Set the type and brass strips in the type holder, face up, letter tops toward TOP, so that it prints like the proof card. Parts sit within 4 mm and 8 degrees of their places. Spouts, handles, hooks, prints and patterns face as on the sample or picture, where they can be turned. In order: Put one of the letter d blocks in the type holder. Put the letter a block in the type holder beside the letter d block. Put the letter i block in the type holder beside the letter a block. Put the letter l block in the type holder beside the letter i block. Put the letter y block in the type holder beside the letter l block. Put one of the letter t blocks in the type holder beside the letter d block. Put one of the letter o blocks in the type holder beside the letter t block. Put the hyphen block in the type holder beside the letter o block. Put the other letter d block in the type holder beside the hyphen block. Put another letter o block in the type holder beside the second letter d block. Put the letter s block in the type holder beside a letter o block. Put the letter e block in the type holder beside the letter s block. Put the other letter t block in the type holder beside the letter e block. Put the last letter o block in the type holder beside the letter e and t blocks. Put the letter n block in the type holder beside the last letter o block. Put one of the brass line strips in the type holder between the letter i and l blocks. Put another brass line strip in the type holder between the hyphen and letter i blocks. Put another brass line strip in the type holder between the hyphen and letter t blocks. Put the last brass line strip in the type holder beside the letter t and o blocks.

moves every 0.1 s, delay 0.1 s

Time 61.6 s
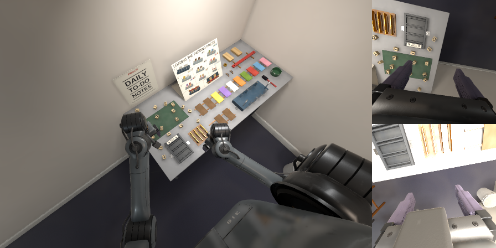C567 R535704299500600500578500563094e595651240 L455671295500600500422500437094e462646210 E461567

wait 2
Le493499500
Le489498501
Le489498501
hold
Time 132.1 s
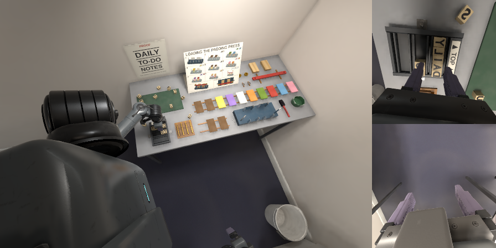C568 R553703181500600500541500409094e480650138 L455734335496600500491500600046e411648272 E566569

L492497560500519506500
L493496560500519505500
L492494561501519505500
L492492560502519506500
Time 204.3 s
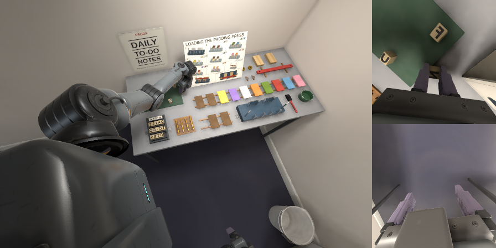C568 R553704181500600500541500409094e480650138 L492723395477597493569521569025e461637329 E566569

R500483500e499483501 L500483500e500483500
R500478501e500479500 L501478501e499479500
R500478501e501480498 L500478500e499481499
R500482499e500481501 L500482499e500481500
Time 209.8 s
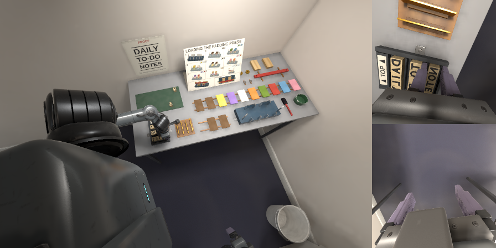C568 R553703181500600500540500409094e480650138 L467729315500600500530500405032e395637294 E566569

L513500510500469500500e522520474
L515500511500463500500e528521471
L517500512500460500500e532519472
L517500513500460500500e534517474
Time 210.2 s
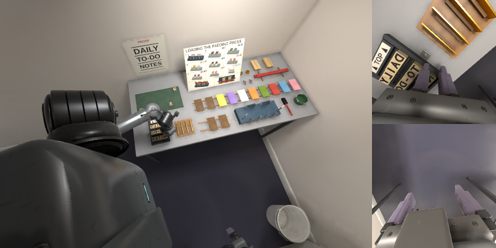C568 R553703181500600500540500409094e480650138 L473728320500600500573500431024e404645283 E566569

L516501513500460501500e533514477
L516501513500459501500e530512481
L516501512501462500500e524508487
L514501511501466500500
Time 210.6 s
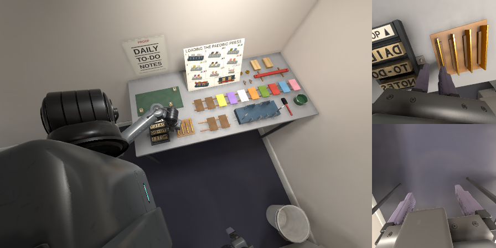C568 R553703181500600500540500409094e480650138 L481729325500600499599500487024e419651273 E566569

L510501508500474500500
L507500506500483500500
L504500504501491501500
L501500501
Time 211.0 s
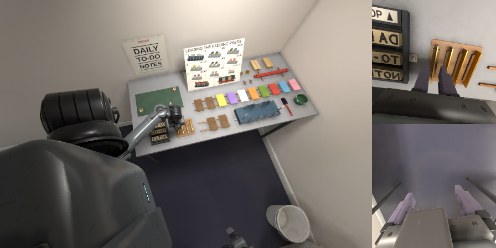C568 R553703181500600500540500409094e480650138 L485729329500600499598500522024e426653270 E566569

L499500500500500500500
hold
hold
L500503500500500500492
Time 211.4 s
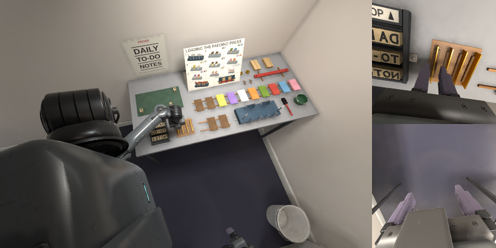C568 R553703181500600500540500409094e480650138 L485729329500600500597500523024e426653270 E566569

L500507500501500499500
L499508500
L499506500500500500500
L501504500
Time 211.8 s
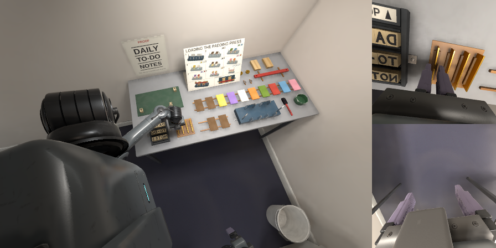C568 R553703181500600500540500409094e480650138 L485732329500600500597500523016e424653272 E566569

L502502500
L500501500
hold
hold
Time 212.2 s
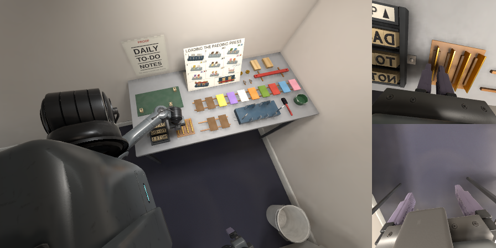C568 R553703181500600500540500409094e480650138 L485733329500600500597500523016e423653273 E566569

L500500500500500500484
hold
hold
hold
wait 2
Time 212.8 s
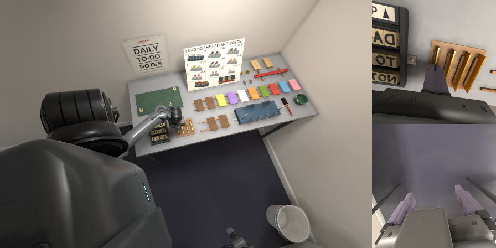C568 R553703181500600500540500409094e480650138 L485733329500600500597500523002e423653273 E566569

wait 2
L500491500
L500482500
L498481500500503500500
L495484502500507500500
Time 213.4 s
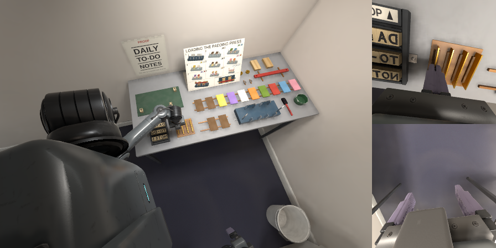C568 R553703181500600500540500409094e480650138 L485729329500600500597499523002e425653270 E566569

L488490504500515500500
L481496505500524500500
L473499507500533501500
L468500509500539501500e486498512
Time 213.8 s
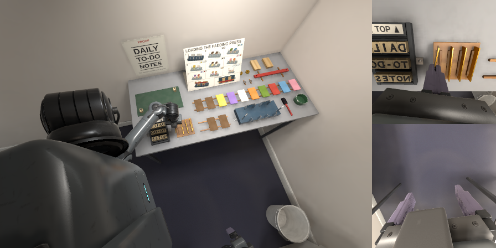C568 R553703181500600500541500409094e480650138 L480724330501600500600499500002e427653267 E566569

L466501510499542500500e477495518
L466501509499543500500e466490524
L465501509500543500500e458484527
L466501509500541500500e457481525
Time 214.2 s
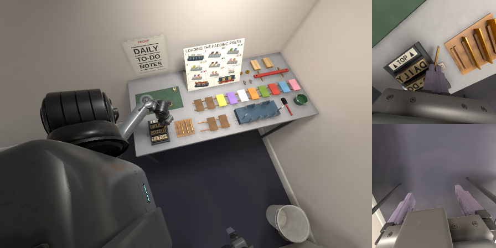C568 R553703181500600500541500409094e480650138 L465725334500600500581500441002e417651275 E566569

R500500500 L470501508500537500500e463479522
L475501507500533500500e470480518
L483501505500523500500
L490500503500514500500e485488512
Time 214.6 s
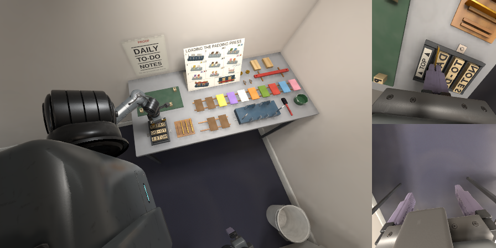C568 R553703181500600500541500409094e480650138 L452725338500600500535500406002e400642285 E566569

L496500501e490492509
Le496497503
L500500500500500500500
hold
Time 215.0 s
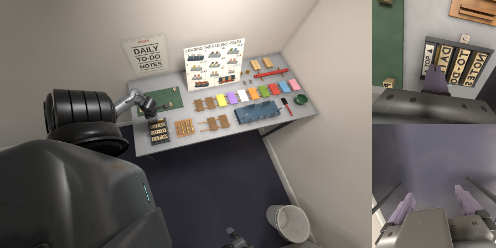C568 R553703181500600500540500409094e480650138 L449725339500600500523500403002e396638288 E566569

hold
L500504500
L500508500
L500509500
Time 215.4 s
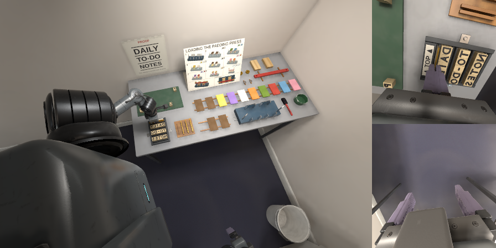C568 R553703181500600500541500409094e480650138 L449726339500600500523500403002e396638289 E566569

L500509500
L500508500
L500506500
L500504500
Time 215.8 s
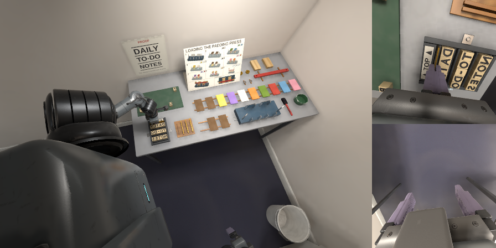C568 R553703181500600500540500409094e480650138 L449730339500600500523500403002e396638289 E566569

L500502500
L500501500
hold
hold
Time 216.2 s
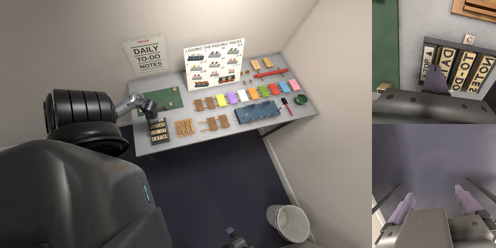C568 R553703181500600500540500409094e480650138 L449731339500600500523500403002e396638289 E566569

hold
L500500500500501500510
Le502501497
hold
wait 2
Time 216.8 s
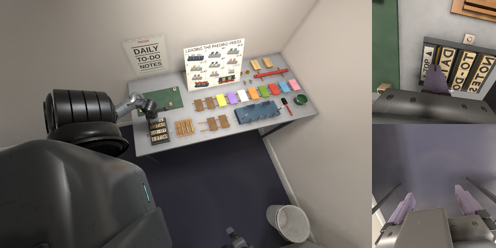C568 R553703181500600500541500409094e480650139 L449732339500600500522500402009e396639288 E566569

hold
L500499500
L500495500
L501491500500499500512
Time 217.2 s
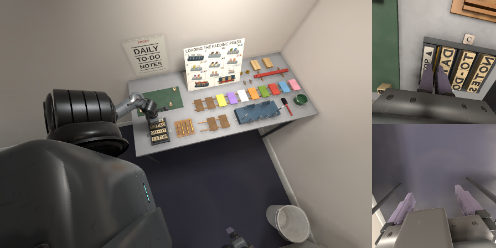C568 R553704181500600500540500409094e480650139 L449731339500600500522500402012e396639288 E566569

L504493500500495500500
L509497498500490500500
L519499496500481500500
L527500495500473500500e528520486
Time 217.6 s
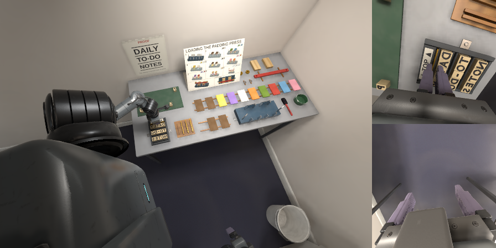C568 R553704181500600500540500409094e480650138 L452729338500600500533500406013e398640287 E566569

L534500494500466500500e538524480
L538500493500461500500e543522477
L539500493500459500500e542518477
L539501493500459500500e538513479
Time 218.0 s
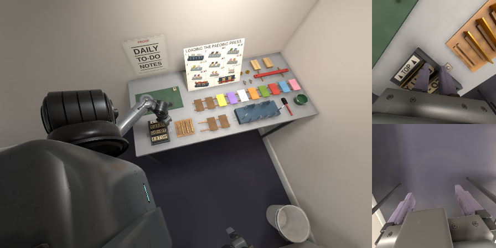C568 R553703181500600500541500409094e480650138 L467729335500600500577500437024e413649279 E566569

L539501493500459500500e530509483
L539501492500460501500e521505489
L535501493500464501500e514503495
L529501495501469500500e509502499
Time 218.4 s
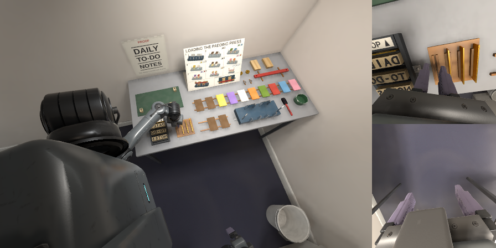C568 R553703181500600500541500409094e480650138 L485729332500600499600500493024e427654272 E566569

L520501497501478500500
L512500498500488500500
L506500499500495500500
hold
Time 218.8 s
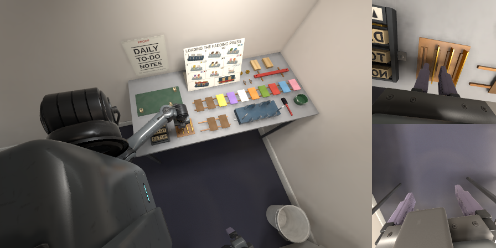C568 R553703181500600500540500409094e480650138 L492729330500600500598501522024e431654271 E566569

hold
hold
hold
L500504501500500499492
L500507501
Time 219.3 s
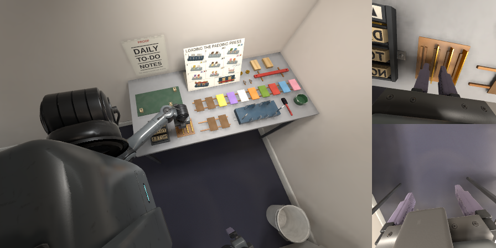C568 R553703181500600500541500409094e480650138 L493729330499600500597501522024e431654272 E566569

L500508500
L500507500
L500504500
L500502500
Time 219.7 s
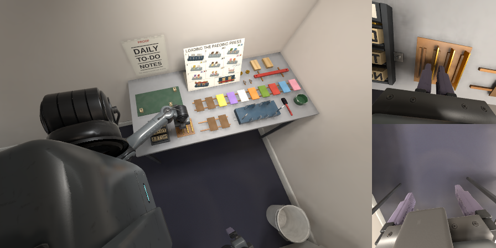C568 R553703181500600500540500409094e480650138 L493733331500600500597500523016e430654273 E566569

hold
hold
L500500500501499500484
hold
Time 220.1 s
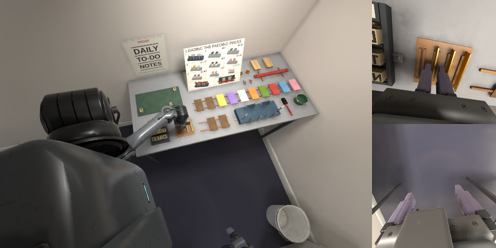C568 R553703181500600500540500409094e480650138 L493733331500600500597500523016e430654274 E566569

L500500500500500500500
hold
hold
hold
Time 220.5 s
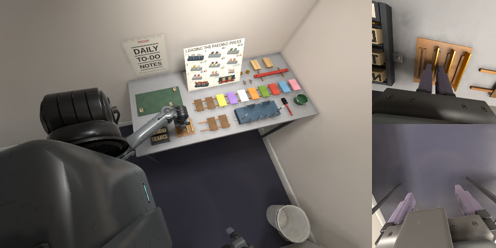C568 R553703181500600500540500409094e480650138 L493733331500600500597500523006e429654274 E566569

hold
hold
L499491500
L499483500
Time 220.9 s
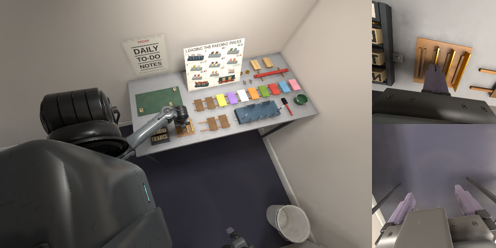C568 R553703181500600500540500409094e480650138 L493733331500600500597500523002e429654274 E566569

L498481500500503500500
L494484500500507500500
L486490499500515500500
L478496498500524501500
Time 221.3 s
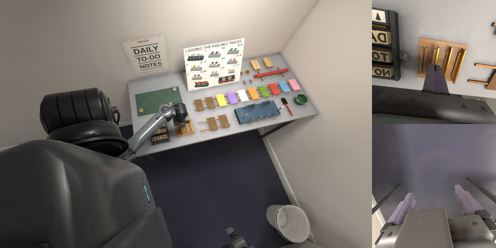C568 R553703181500600500540500409094e480650138 L491726331501600500598499518002e432654269 E566569

L469499498500533501500
L464500498499540500500
L462500497499542500500
L462500497500542500500e472493506
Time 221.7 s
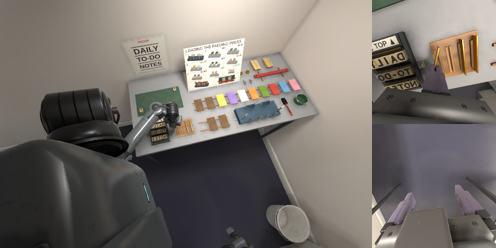C568 R553703181500600500541500409094e480650138 L479725330500600500595500470002e427653267 E566569

L461501498500543500500e459488514
L461502497499542500500e452482519
L465502498499538500500e453479518
L471502498500532500500e460479515
